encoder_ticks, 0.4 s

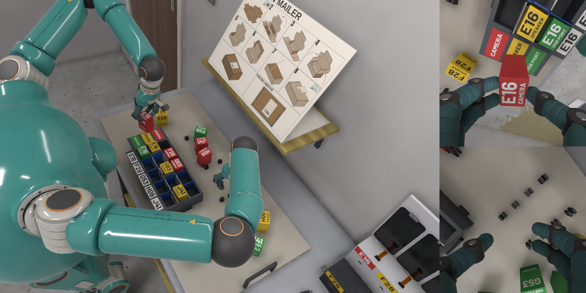R joints 93 65 -85 100 96 -70 94, 492 -194 116, 5 11 -99, 77 -64 -4, 46, tips 0 -32 145, 12 31 147, -12 31 146. L joints 123 60 -108 122 -72 77 -81, 354 180 175, -9 23 -97, -93 -37 0, 28, tips 0 23 145, 12 -22 146, -12 -22 147. Torso joints 471. Base. Camera 92 -623 990, 40 52 -76, 85 -51 10
3110,2784,1082,3190,3143,1254,3122,46,0,-32,145,12,31,147,-12,31,146,3443,2728,823,3436,1230,2925,1124,28,0,23,145,12,-22,146,-12,-22,147,471,0,0,2048

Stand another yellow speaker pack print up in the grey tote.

3051,2838,1101,3046,3173,1271,2860,45,0,-32,145,12,31,147,-12,31,146,3410,2577,858,3323,1184,2919,956,13,0,11,142,12,-12,144,-12,-12,144,471,0,0,2048
